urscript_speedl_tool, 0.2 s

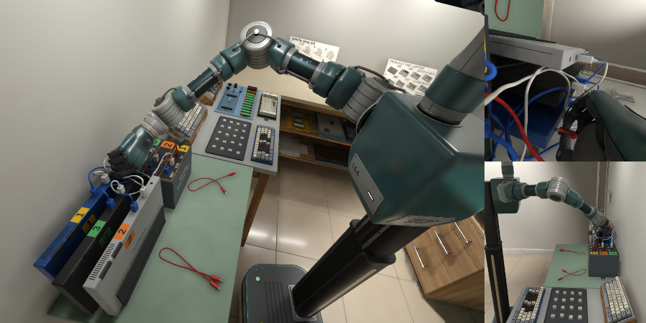R -284 490 438, -83 54 -17, 23 4 -97, 0, tips 16 35 106, 19 56 109, 7 45 63, -10 43 56, -22 42 51. Base. Camera 716, 11 68 73, 99 -16 0

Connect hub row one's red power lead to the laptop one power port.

speedl(in_tool([0.005, 0.002, -0.004, 0.00, 0.00, 0.00]), a=5)
rq_move(255)
set_thumb([0.000, 0.000, 0.000])
set_index([0.000, 0.000, 0.000])
set_middle([0.000, 0.000, 0.000])
set_ring([0.000, 0.000, 0.000])
set_little([0.000, 0.000, 0.000])
set_base([0.000, 0.000, 0.00])
